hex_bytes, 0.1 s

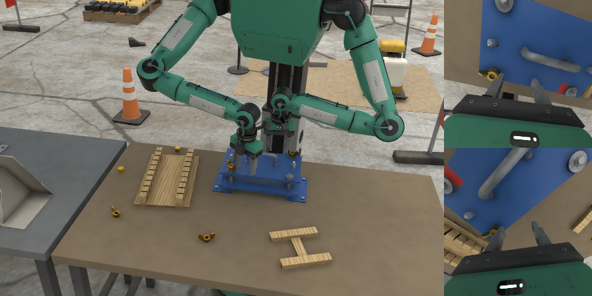R 93 897 1303, 0 100 1, 74 0 -67, 60. L 220 897 1431, 0 100 -1, -99 0 11, 60. Base. Camera 1879, 1 53 85, 100 -1 0

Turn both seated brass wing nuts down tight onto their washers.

7A27B08008008008007597A57B1802800800800747800800800
